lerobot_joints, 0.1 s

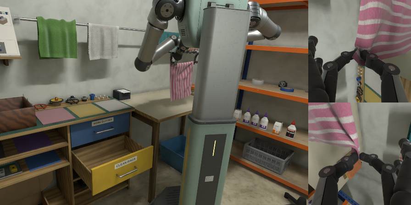R joints 66 67 -87 121 -19 -34 92, 614 -201 1146, 75 32 -57, 53 22 82, 0, tips 0 -10 144, 23 78 145, 0 6 145, -23 78 145. L joints 26 15 -49 125 -66 -108 129, 511 37 1142, 82 8 -56, -54 -22 -81, 0, tips 0 10 144, 23 -82 143, 0 -7 146, -23 -82 143. Torso joints 933. Base. Camera -992 515 1286, 93 -22 -29, -22 -97 6
{"right_j1.pos": 66.0, "right_j2.pos": 66.7, "right_j3.pos": -86.5, "right_j4.pos": 120.7, "right_j5.pos": -19.2, "right_j6.pos": -33.7, "right_j7.pos": 91.6, "right_grip.pos": 0, "right_thumb_x.pos": 0.0, "right_thumb_y.pos": -10.4, "right_thumb_z.pos": 144.1, "right_index_x.pos": 23.0, "right_index_y.pos": 77.8, "right_index_z.pos": 145.3, "right_middle_x.pos": 0.0, "right_middle_y.pos": 6.2, "right_middle_z.pos": 144.8, "right_ring_x.pos": -23.0, "right_ring_y.pos": 77.6, "right_ring_z.pos": 145.1, "left_j1.pos": 25.8, "left_j2.pos": 15.4, "left_j3.pos": -49.2, "left_j4.pos": 124.5, "left_j5.pos": -66.4, "left_j6.pos": -107.6, "left_j7.pos": 128.5, "left_grip.pos": 0, "left_thumb_x.pos": 0.0, "left_thumb_y.pos": 9.9, "left_thumb_z.pos": 144.4, "left_index_x.pos": 23.0, "left_index_y.pos": -81.7, "left_index_z.pos": 143.1, "left_middle_x.pos": 0.0, "left_middle_y.pos": -7.5, "left_middle_z.pos": 145.6, "left_ring_x.pos": -23.0, "left_ring_y.pos": -82.3, "left_ring_z.pos": 143.2, "t1.pos": 932.9, "forward.pos": 0.0, "left.pos": 0.0, "turn_left.pos": 0.0}

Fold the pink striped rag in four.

{"right_j1.pos": 65.9, "right_j2.pos": 66.9, "right_j3.pos": -86.5, "right_j4.pos": 120.8, "right_j5.pos": -19.0, "right_j6.pos": -33.5, "right_j7.pos": 91.5, "right_grip.pos": 0, "right_thumb_x.pos": 0.0, "right_thumb_y.pos": -1.0, "right_thumb_z.pos": 140.0, "right_index_x.pos": 23.0, "right_index_y.pos": 78.0, "right_index_z.pos": 144.8, "right_middle_x.pos": 0.0, "right_middle_y.pos": -7.0, "right_middle_z.pos": 138.5, "right_ring_x.pos": -23.0, "right_ring_y.pos": 78.6, "right_ring_z.pos": 145.1, "left_j1.pos": 25.8, "left_j2.pos": 15.1, "left_j3.pos": -49.3, "left_j4.pos": 124.4, "left_j5.pos": -66.3, "left_j6.pos": -107.9, "left_j7.pos": 128.4, "left_grip.pos": 0, "left_thumb_x.pos": 0.0, "left_thumb_y.pos": 5.3, "left_thumb_z.pos": 142.4, "left_index_x.pos": 23.0, "left_index_y.pos": -81.8, "left_index_z.pos": 143.0, "left_middle_x.pos": 0.0, "left_middle_y.pos": -1.5, "left_middle_z.pos": 143.4, "left_ring_x.pos": -23.0, "left_ring_y.pos": -81.9, "left_ring_z.pos": 143.4, "t1.pos": 933.0, "forward.pos": -1.1, "left.pos": -6.5, "turn_left.pos": 0.7}
